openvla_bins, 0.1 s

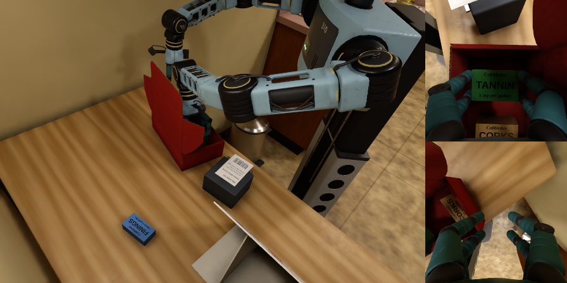R -152 -244 1096, -11 71 70, -12 -71 69, 38, tips 19 -27 131, 19 27 131, -19 27 131, -19 -27 131. L -64 -26 986, 10 90 43, -84 31 -44, 70, tips 19 42 131, 19 -44 131, -19 -45 131, -19 42 131. Base. Camera 1541, 11 -71 -70

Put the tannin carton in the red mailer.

128 128 128 128 128 128 87 128 128 128 128 128 128 128 128 128 128 128 128 127 136 134 128 128 128 126 128 128 128 128 128 128 128 128 128 128 128 128 128 128 128
